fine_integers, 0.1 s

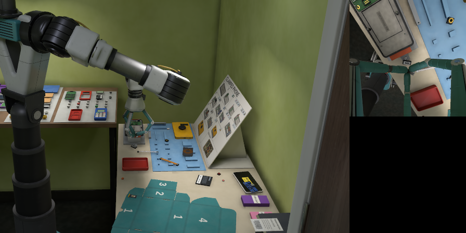R 401 -198 838, 0 0 -100, -27 -96 0, 6, tips 0 -7 166, 9 4 167, -10 5 167. Base. Camera -912 -1261 1677, 77 50 -39, 56 -82 4
40079,-19752,83756,-31114,4233,-57,628,0,-698,16596,942,427,16712,-1034,456,16713,0,0,0

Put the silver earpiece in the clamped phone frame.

43085,-17089,84237,-31365,1231,-38,0,0,-676,16582,466,335,16525,-640,360,16496,7,-13,0
